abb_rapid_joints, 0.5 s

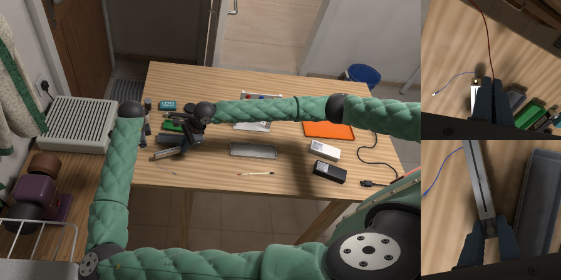R joints 48 22 -72 84 -124 65 -20, 794 55 34, 13 33 -94, 97 -26 4, 17. L joints 47 35 -57 84 -119 81 -75, 852 207 102, 6 -17 -98, 91 -39 13, 2. Torso joints 885. Camera 172 544 1084, 44 -45 -78, -61 -78 11
T_ROB_R: MoveAbsJ [48.0,22.2,-72.0,83.7,-123.9,64.9,-20.0], vmax, fine, tool0;
T_ROB_R: g_MoveTo 17.2;
T_ROB_L: MoveAbsJ [46.8,35.3,-57.3,84.4,-119.4,81.0,-75.3], vmax, fine, tool0;
T_ROB_L: g_MoveTo 1.7;
Set_torso [884.7];

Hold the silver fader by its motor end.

T_ROB_R: MoveAbsJ [45.1,25.0,-69.8,92.1,-136.2,60.1,-6.6], vmax, fine, tool0;
T_ROB_R: g_MoveTo 0.0;
T_ROB_L: MoveAbsJ [46.8,35.3,-57.3,84.3,-119.4,80.9,-75.4], vmax, fine, tool0;
T_ROB_L: g_MoveTo 0.3;
